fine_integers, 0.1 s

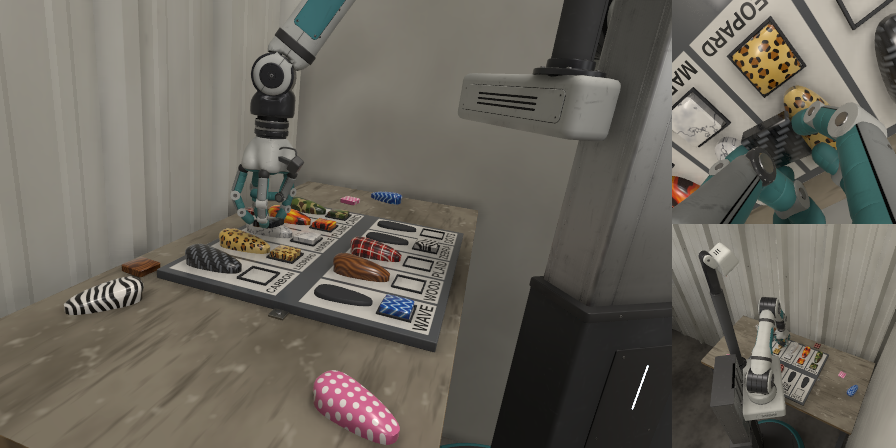R 207 550 78, 0 0 -100, 60 80 0, 45, tips 0 28 100, 22 -8 147, 20 24 147, -19 26 147, -34 -9 150. Base. Camera -587 659 330, 91 -28 -31, -26 -96 9
20713,54962,7779,9934,29786,56,4541,0,2840,10045,2236,-751,14670,1971,2414,14653,-1899,2644,14746,-3358,-867,15022,0,0,0

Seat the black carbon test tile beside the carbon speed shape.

14241,56352,7718,9698,29901,-15,4401,0,2831,10052,1523,-605,14366,1948,2356,14666,-1840,2531,14711,-2663,-737,14831,-16,-2,-1
